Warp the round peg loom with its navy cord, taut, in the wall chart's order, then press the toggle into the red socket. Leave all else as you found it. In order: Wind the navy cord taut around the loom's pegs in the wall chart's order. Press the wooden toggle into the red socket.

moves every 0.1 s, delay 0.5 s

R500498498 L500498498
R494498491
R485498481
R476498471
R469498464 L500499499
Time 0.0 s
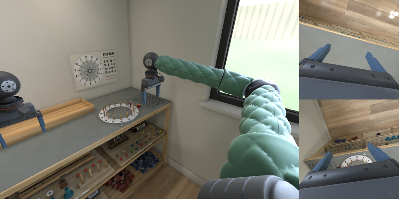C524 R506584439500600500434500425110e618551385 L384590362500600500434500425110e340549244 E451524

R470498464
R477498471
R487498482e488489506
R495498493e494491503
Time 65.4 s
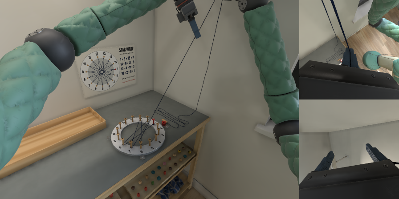C528 R572448440465442574475582552100e633585349 L555511418550587494487500401001e434513352 E494528

hold
hold
hold
L485494504500499499500
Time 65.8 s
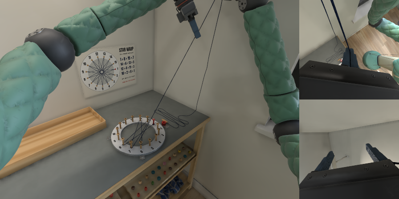C528 R572448440465442574475582552100e633585349 L555511418550587494487500401001e434513352 E494528

R498498500499501500500 L470491511500497499500
R496499502 L454490517500495500500
R496499502 L445492520500494500500e477502498
R497499503 L440495522500493500500e474502497
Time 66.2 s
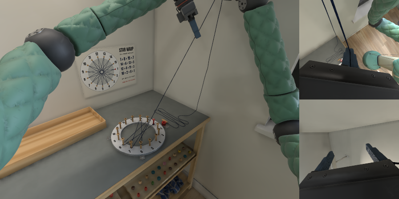C528 R572448440465442574475582552100e633585349 L555511418550587494487500401001e434513352 E494528

R498498504 L437496522500493500500e473505497
R498499504 L437498521500493500500e474507497
R498499504 L435499521501493500500e472508496
R496499504 L435502519501493500500e474508497
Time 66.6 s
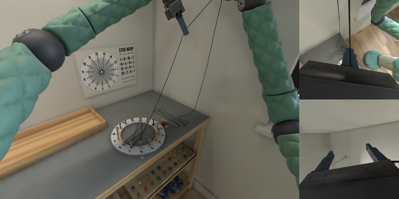C528 R571448441466443574476582552100e632585349 L538508425550586497494500400001e423513351 E494528

R496499503 L435504518500493500500e475510496
R495500504 L435507517500494500500e476512496
R493501505 L436510515500494500500e476512495
R488503505 L442512511500494501500
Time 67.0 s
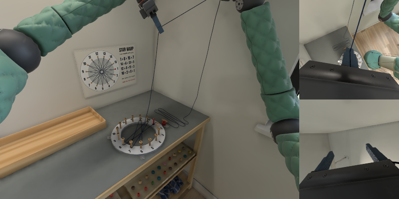C528 R571448444466443575475582552100e631585350 L510508436551586503505500400000e407514348 E494528

R486505504 L450513509500495501500
R483506504 L465516506500497500500
R482508505 L481522502500498500500
R479512505 L492535500
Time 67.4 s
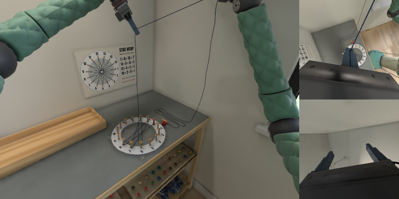C528 R569449446466443574475582552100e629585351 L482511444550586507514500401000e391518343 E494527

R477515505 L497547499e491528502
R476517505 L499557499e490532501
R474521505 L498563499e490537501
R474525504 L499565499e494539504
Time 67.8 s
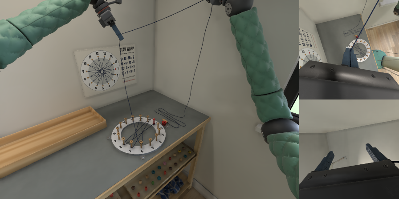C528 R563452449466443574476582552100e624588353 L467519447549586510520500402000e382523341 E494528

R474528503e474528500 L499565498e495539502
R475530503e474530499 L500565498e496538501
R476533503e475531497 L500565499e498538502
R480533504e478529495 L501560500e502535502
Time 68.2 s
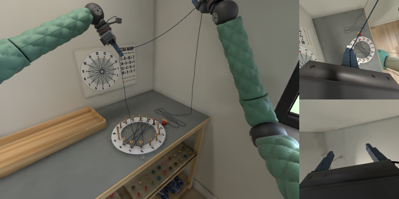C528 R553461452465443575476582552100e615595355 L467544447549586510520500402000e375536339 E494528

R483533504e481528493 L504557500e505532504
R487531504e484525493 L512554503e513530508
R490530504e488524492 L520552506500501500500e522530512
R494527504e492520492 L523549507e526528513
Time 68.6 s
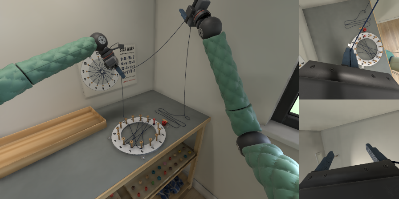C528 R542475454465443575476582552100e606608355 L467573447549586510520500402000e370551338 E494528

R496524502e494518491 L523547506500501500500e525527512
R498520500e497515492 L522539498501502500500e521524509
R500515498e499512493 L520529489501502500500e514520505
R501508495e500508495 L516515480500502500500
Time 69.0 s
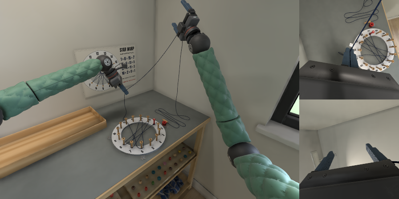C528 R536490457465443575476582552100e600619351 L472598449549586510519500402000e373563339 E494528

R502503493e501506496 L511504472500503500500
R503501491e503505496 L507496461500504500500
R504499489e503504496 L507494453500505500500
R505497487e504504496 L512495449500506500500
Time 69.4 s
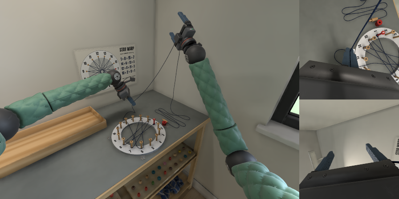C528 R535500457466443575476582552100e598626347 L481616448550586509517500401000e378572341 E494528

R505497486e505504496 L518497449500506500500
R507498486e507504495 L526498449500507500500
R509499485e508505494 L532499446499508500500
R509500484e509506493 L535499445499508500500
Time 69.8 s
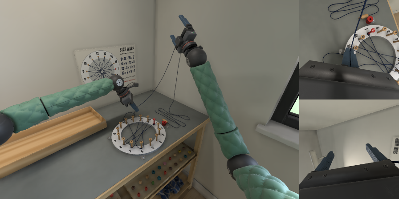C528 R537501454466443575476582552100e600628345 L485617433550587506511500401000e371573337 E494528

R509501484e508507492 L534500447500508500500
R508503484e507508491 L534499447500508499500
R506506484e506510490 L532500449499507499500
R503509486e504512489 L526503459499506500500
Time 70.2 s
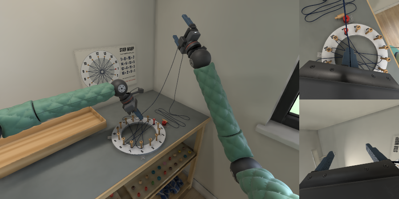C528 R540501449466443575476582552100e603630343 L496616411550587501501501400000e367573335 E494528

R501512487e501513489 L522508468500505500500
R499516489e498516488 L515518478500503500500
R496517489e495517488 L506526487499502500500
R491517490e492517489 L496523490
